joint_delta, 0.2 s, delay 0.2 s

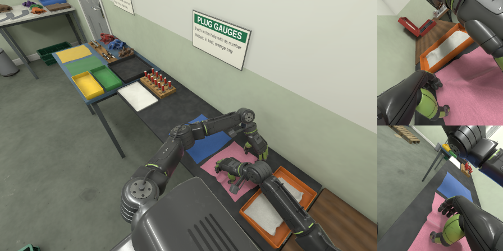R joints 69 4 -78 89 76 -60 -10, 389 177 31, -1 4 -100, 0 100 4, 53, tips 15 13 125, 21 82 126, 4 81 125, -12 81 122, -28 82 109. L joints 69 31 -60 61 99 -81 -66, 568 158 32, 0 -1 -100, 0 100 -1, 48, tips 15 -16 124, 21 -79 125, 4 -80 125, -13 -80 122, -28 -82 109. Torso joints 335. Base. Camera 44 0 794, 42 51 -75, 76 -64 -1

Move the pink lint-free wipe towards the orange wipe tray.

R505490497493498494505493t500501500i500497500m500498500r500500500l500501500 L500503502499503495493502t500502500i500498500m500501500r500500500 B500500500
